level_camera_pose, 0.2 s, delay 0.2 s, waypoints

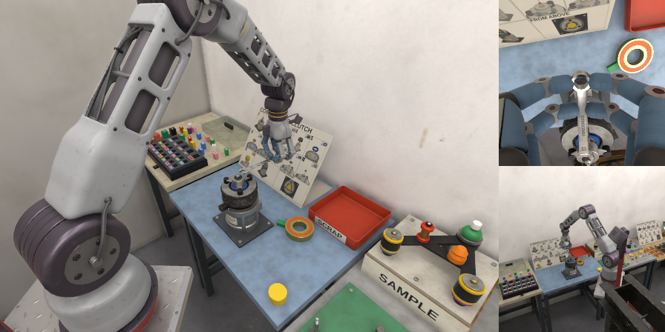R 66 495 762, -1 100 0, 50 0 -87, 13, tips 17 -15 130, 18 14 130, -18 11 130, -18 -11 129. Base. Camera 709, -3 56 83, 100 6 0
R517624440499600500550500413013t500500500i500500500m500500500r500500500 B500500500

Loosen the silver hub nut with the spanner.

R517624440499600501547501412000t501512492i500481488m500482488r500517490
